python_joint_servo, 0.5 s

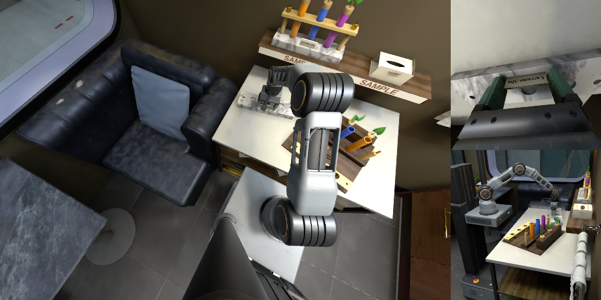R joints -26 52 79 0 49 -166, 549 242 48, 1 0 -100, -21 98 0, 78. Torso joints 499. Base. Camera -10 193 701, 33 17 -93, 47 -88 0
arm.servo_j([-0.461, 0.902, 1.385, -0.006, 0.851, -2.889])
arm.gripper.move(0.078)
torso.move(0.499)
base.move(0.000, 0.000, 0.000)

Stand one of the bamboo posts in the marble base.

arm.servo_j([-0.450, 0.829, 1.410, -0.008, 0.900, -2.828])
arm.gripper.move(0.044)
